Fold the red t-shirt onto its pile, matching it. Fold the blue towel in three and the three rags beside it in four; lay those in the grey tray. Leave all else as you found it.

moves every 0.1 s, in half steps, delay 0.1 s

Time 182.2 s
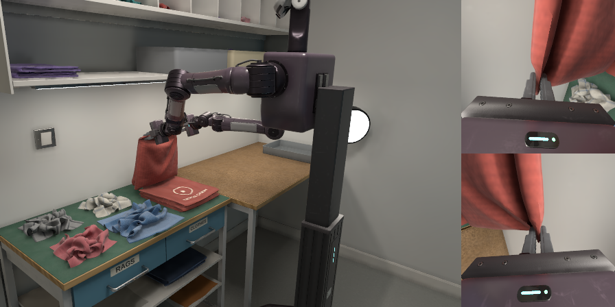C516 R429606702423539551467408522007e556585644 L398606655424539551532592478007e456531555

R531526481497502497500 L531526479497500497500
R531528481499500496500 L531528481497500497500
R529526481499500496500 L531528481497500497500
R531528481497500497500 L531526481497500497500
R531526481497500497500 L531528481
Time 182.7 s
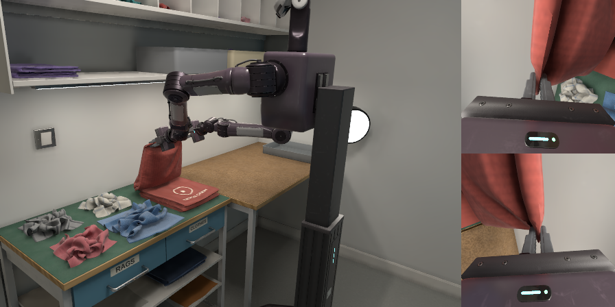C516 R437614697425543551465410524007e564590641 L406614650425543550536590476007e455533552

R531528481497500497500 L531528479499500496500
R531528481497500497500 L531528479497500497500
R531528481499500496500 L531528479497500497500
R529528481499500496500 L529528479497500497500e503510501
R529528481497500497500e514508485 L529528481497500497500e504508505
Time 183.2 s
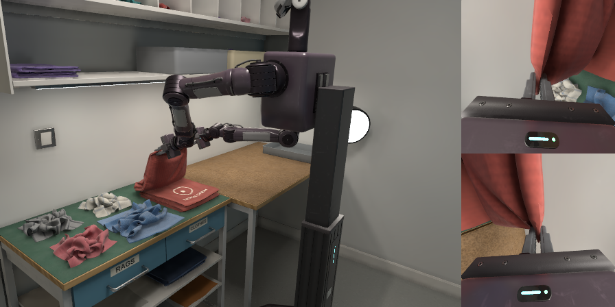C516 R445622692426547549461411526007e572593638 L414622644426547549539588474007e455536550

R529530481497500497500 L530530483497500497500
R529530481497500497500 L529530481496500495500
R528530482496500495500 L529530479
R528530482 L527528480497500497500
R526526484499502496500 L526526484497500497500
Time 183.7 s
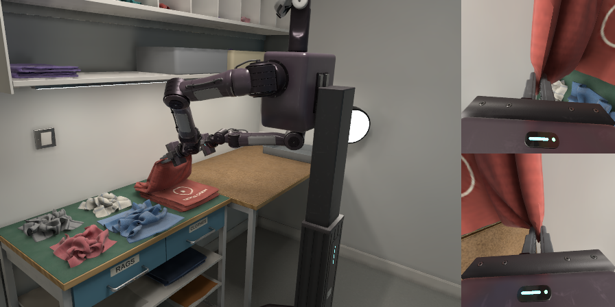C516 R452631687428551548458414528007e578595634 L421631639428551548542586471007e456538549

R523520486499502496500 L521520486499500496500
R517516488 L518514490
R513510493 L512510492
hold
hold
